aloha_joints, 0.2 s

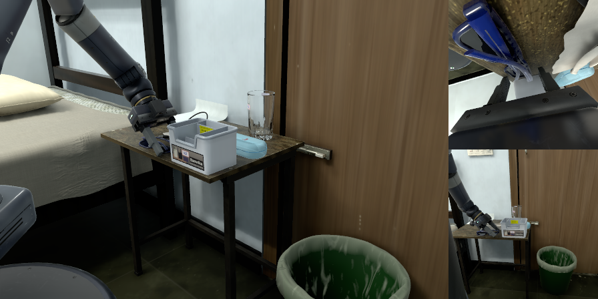R joints 31 50 85 -48 68 -48, 359 -355 536, -50 -50 -71, 71 -70 0, 63. Torso joints 141. Camera -577 -517 857, 94 3 -33, 2 -100 -2
[0.535, 0.873, 1.483, -0.837, 1.181, -0.831, 0.57, 0.141]

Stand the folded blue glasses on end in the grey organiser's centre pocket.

[0.529, 0.870, 1.481, -0.833, 1.187, -0.831, 0.57, 0.141]
